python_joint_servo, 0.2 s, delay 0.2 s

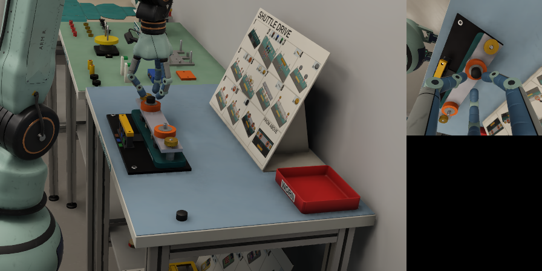R joints -37 -9 118 -9 61 41, 282 191 105, 3 -1 -100, 100 -1 3, 32, tips 0 -24 147, 21 12 147, -21 12 146. Torso joints 147. Base. Camera -57 -1230 639, 29 87 -40, 96 -29 8
arm.servo_j([-0.644, -0.152, 2.051, -0.163, 1.064, 0.718])
arm.gripper.move(0.032)
arm.move_thumb(0.000, -0.024, 0.147)
arm.move_index(0.021, 0.012, 0.147)
arm.move_middle(-0.021, 0.012, 0.146)
torso.move(0.147)
base.move(0.000, 0.000, 0.000)

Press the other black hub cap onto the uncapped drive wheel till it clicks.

arm.servo_j([-0.383, -0.262, 2.137, -0.101, 1.065, 0.431])
arm.move_index(0.020, 0.012, 0.147)
